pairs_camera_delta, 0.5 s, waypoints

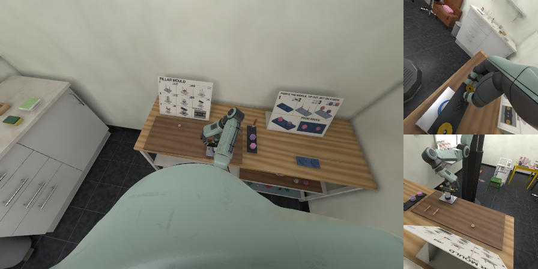R 55 43 941, 0 52 85, -100 2 -1, 21, tips 20 37 148, 31 76 149, 8 78 149, -13 49 72. Camera 979, 0 -52 -86

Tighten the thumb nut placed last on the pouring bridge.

position x=+0 y=+1 z=+1 rotation rx=+0.7 ry=+10.8 rz=+17.8 grip=-15 thumb thumb_x=+1 thumb_y=+7 thumb_z=-2 index index_x=-1 index_y=-4 index_z=-1 middle middle_x=+0 middle_y=-5 middle_z=-2 ring ring_x=+0 ring_y=+2 ring_z=-5
